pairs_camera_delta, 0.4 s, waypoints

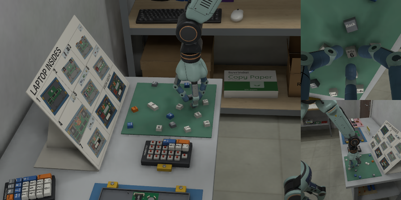R 132 -3 1560, 9 80 59, 92 16 -36, 26, tips 0 -21 146, 18 10 146, -18 10 146. Base. Camera 960, -8 -80 -59

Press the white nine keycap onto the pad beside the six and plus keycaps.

position x=+1 y=+10 z=+6 rotation rx=+0.1 ry=+0.0 rz=+0.1 grip=+1 thumb thumb_x=+0 thumb_y=+0 thumb_z=+0 index index_x=+0 index_y=+1 index_z=+0 middle middle_x=+0 middle_y=+0 middle_z=+0 | base forward=+0 left=+0 turn_left=+0.0
